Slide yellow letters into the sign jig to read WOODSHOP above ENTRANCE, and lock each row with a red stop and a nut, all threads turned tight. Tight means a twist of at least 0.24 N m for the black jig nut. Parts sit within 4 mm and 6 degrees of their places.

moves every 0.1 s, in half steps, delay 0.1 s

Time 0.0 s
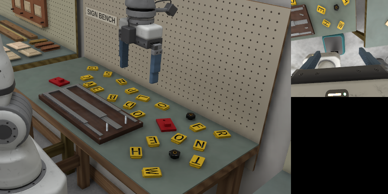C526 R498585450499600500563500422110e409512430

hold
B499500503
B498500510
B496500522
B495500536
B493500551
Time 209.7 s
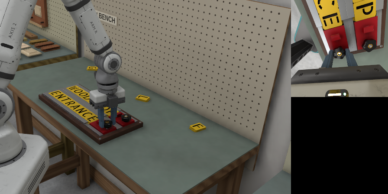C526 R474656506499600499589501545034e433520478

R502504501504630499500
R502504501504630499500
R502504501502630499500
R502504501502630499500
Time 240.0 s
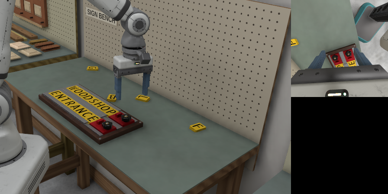C526 R494621491499600500412499453081e420514463

hold
hold
hold
hold
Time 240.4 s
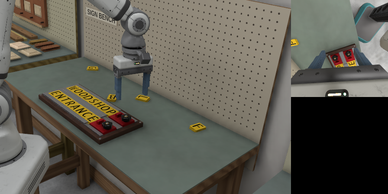C526 R494621491499600499412499453081e420514463

hold
hold
hold
hold
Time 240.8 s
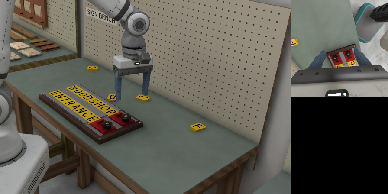C526 R494621491499600499412499453081e420514463

done
